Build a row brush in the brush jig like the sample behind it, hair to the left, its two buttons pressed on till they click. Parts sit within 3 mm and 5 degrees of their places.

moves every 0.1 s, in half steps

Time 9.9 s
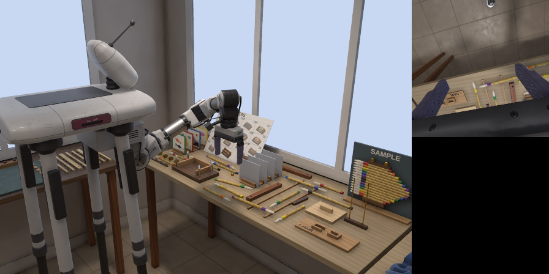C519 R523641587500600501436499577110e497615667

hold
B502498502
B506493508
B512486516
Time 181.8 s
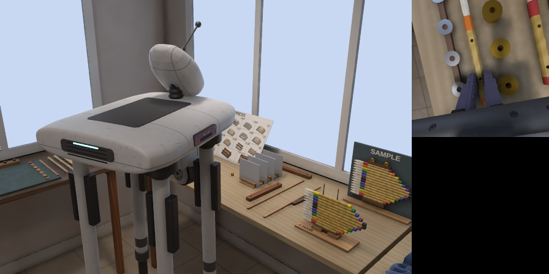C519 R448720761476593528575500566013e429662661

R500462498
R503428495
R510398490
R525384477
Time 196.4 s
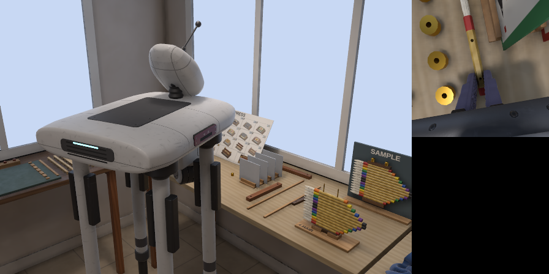C519 R467721777475593528575500567013e455651675

R500474500
R502444498
R505412495
R516390483
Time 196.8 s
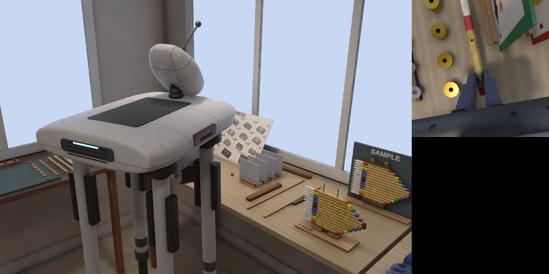C519 R467710776475593528575500567013e454646675

R528384463
R547396443
R563416424
R576438412
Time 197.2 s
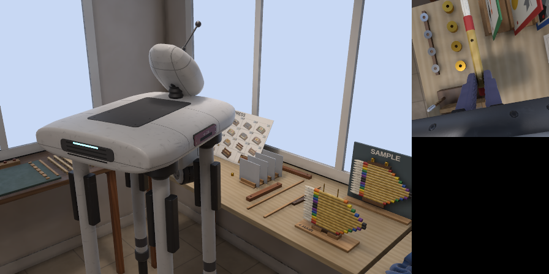C519 R476689766475593528575500567013e447631670

R580452405e477454475
R582460401e484462478
R583468399e491468484
R587472398
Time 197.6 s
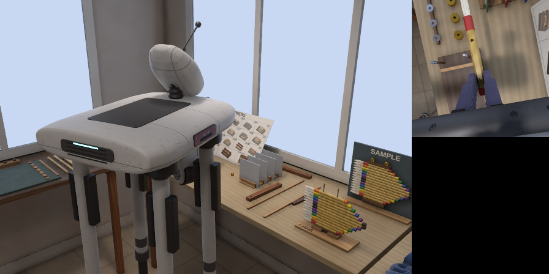C519 R492680746475593528575500567013e443623665

R587476398e502490498
R585478398e509502506
R585480398
R587482398
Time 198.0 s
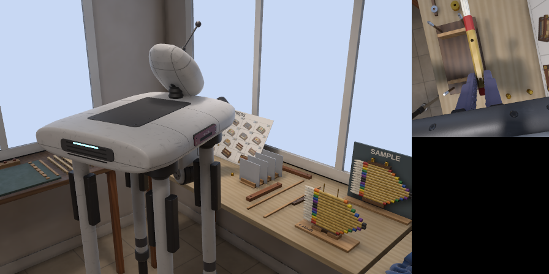C519 R509675725475593529575499567013e445620665

R590482396
R588482396
R588482396
R588484396
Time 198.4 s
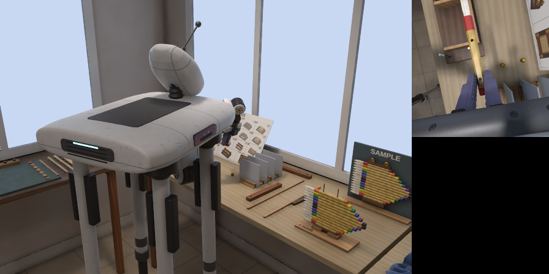C519 R526671704475593529574499567013e453615666

R588486396
R587486398e577484514
R585486398
R585486398
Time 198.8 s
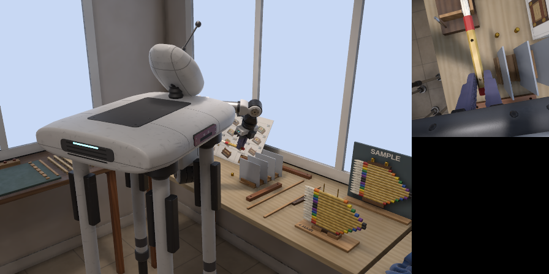C519 R544668683475593528574499567013e469611669

R585484398
R587486398
R587486398498500500500
R585486398e607490486
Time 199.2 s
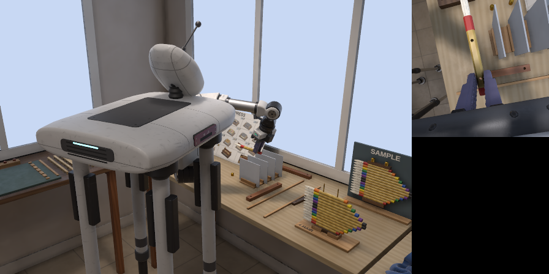C519 R562665663475593528574500567013e489606668

R583486397
R585488398
R585488398
R586488396
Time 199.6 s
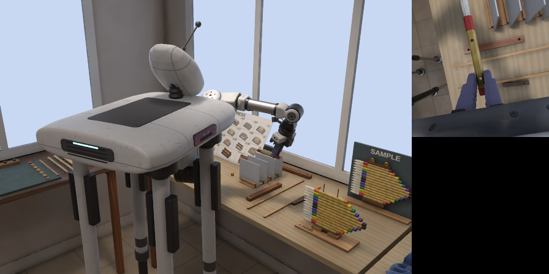C519 R579662641475593528574500567013e512604661

R585488398e609504450
R585488398
R585490398498500500500
R583490397
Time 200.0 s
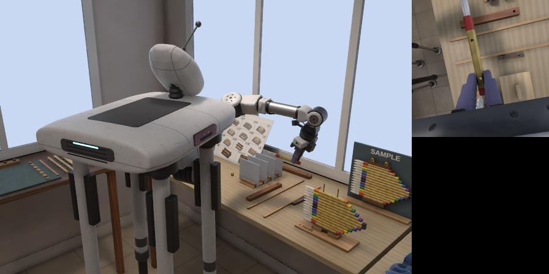C519 R597660620474592528574500567013e534605649

R585490398
R585490398
R585492398
R585494399
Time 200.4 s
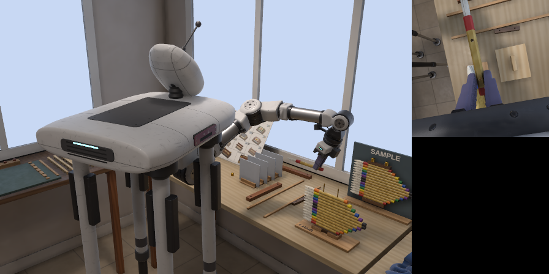C519 R614658599474592528574501567013e552608630

R585496399
R579500406498500498500e558524373
R568508418e543520374
R549514443e526516405
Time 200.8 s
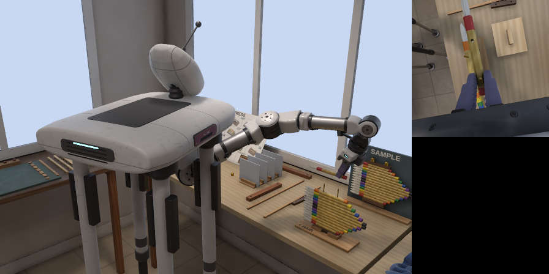C519 R630658580474593527574501567013e565614604

R527522471
R512520492
hold
hold
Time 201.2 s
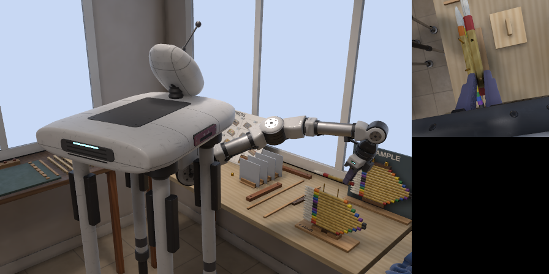C519 R633661576475593528574500567013e567616598

hold
R482504496
R465508492
R459510493
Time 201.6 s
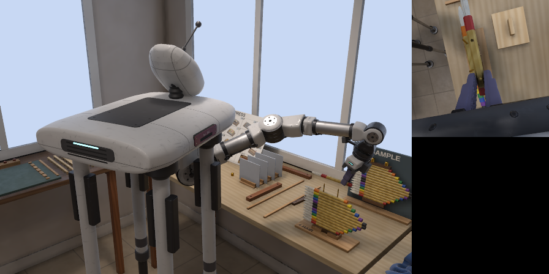C519 R631662575475593528574500567013e565614602

R466510495
R480512496
R492512498
R500512500
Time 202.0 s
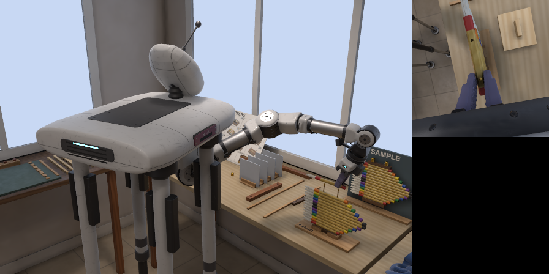C519 R625664574475593528574500567013e564612607

R502512502
R500512502
R500512500
hold
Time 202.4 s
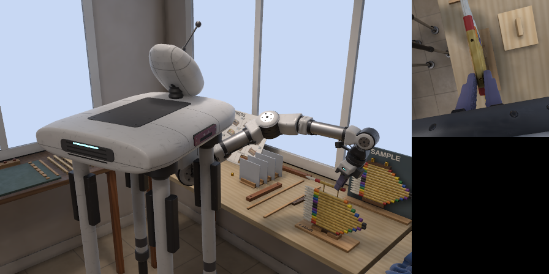C519 R625667574475593527574500567013e564613607

hold
hold
R500510500
R500520500
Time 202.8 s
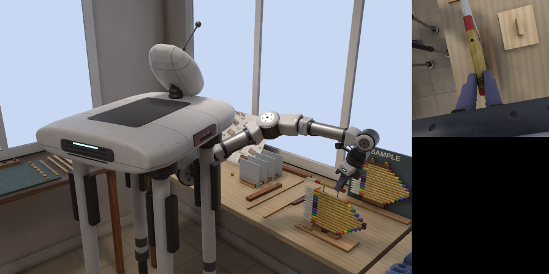C519 R625668574475593528574500567013e564613607

R500530500
R500532500
R500528500
R500516500
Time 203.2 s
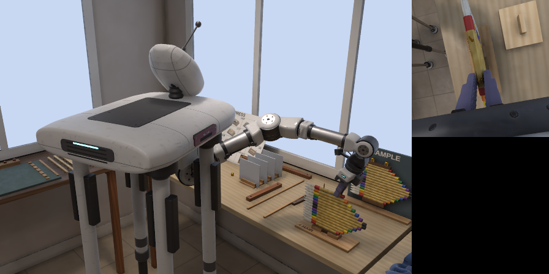C519 R625674574475593528574500567013e565616608

R498508500
hold
hold
hold
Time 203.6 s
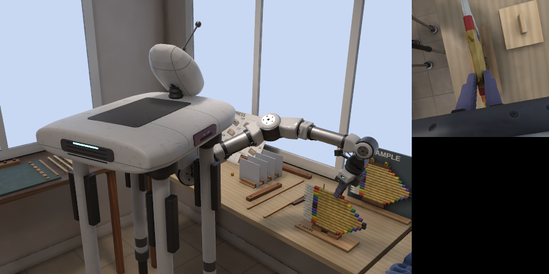C519 R625674574475593528574500567013e565616609

R500500500500500500540
R500500500500500500540
R500500500500500500540
R500500500498500500540
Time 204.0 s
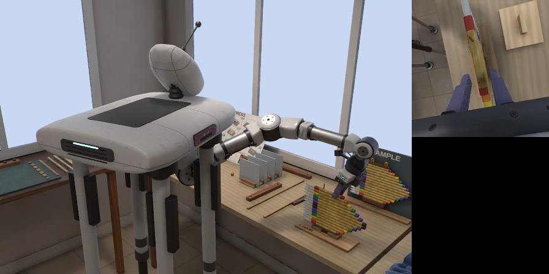C519 R625674574475593528574500567039e565616608

R500500500498500500540
R500500500500500500540
R500500500500500500540
R500500500500500500540
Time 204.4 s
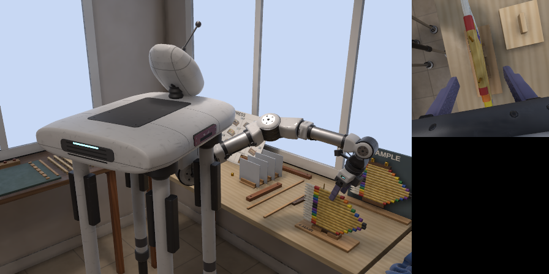C519 R625675574475593527574500567080e565616609

R500500500500500500537
hold
hold
hold
R502492498
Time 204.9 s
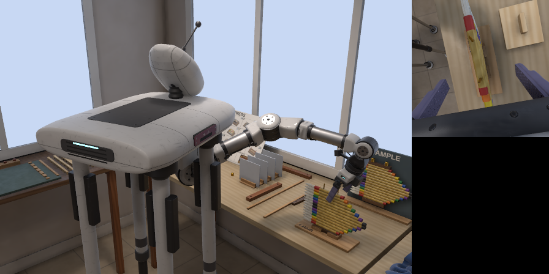C519 R625675574475593528574500567110e565616609

R503476497
R499454512
R493438541504502501500
R483438580505502503500
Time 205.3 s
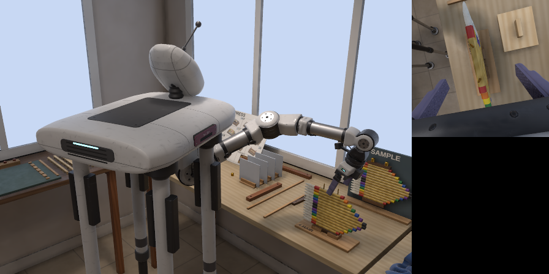C519 R625666577475593528575500567110e563612609

R477456608507502506500
R473478627509502508500
R472498631510504510500
R472520629512504511500
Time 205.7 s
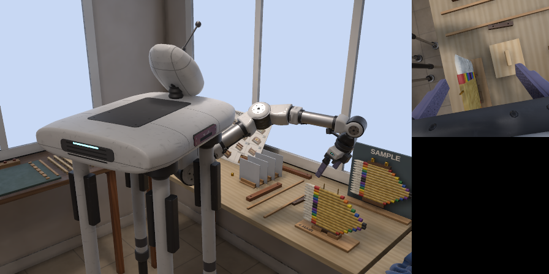C519 R620661601471589534576500565110e556607622

R473540625512504511500
R475558619512504509500
R476572611512504509500
R478582602512504509500
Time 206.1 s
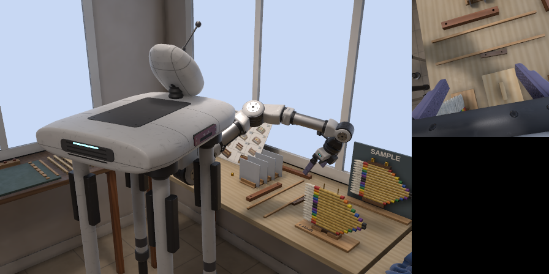C519 R615671626466584542578500563110e551609634

R482592594510504508500
R484600585510502508500
R487608573509502506500
R490608549507502504500
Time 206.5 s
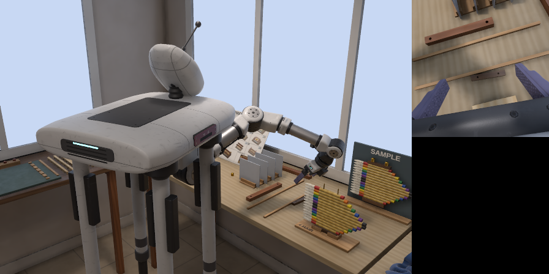C519 R611692644462579548579500561110e551618641

R494600527503502503500
R498580510
R502554502
R502528500
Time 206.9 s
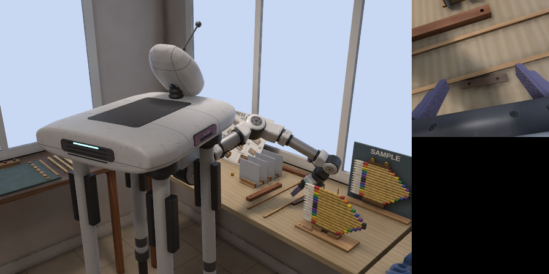C519 R610708647461577550579500561110e553627643

hold
hold
hold
hold
R496510501500502500500
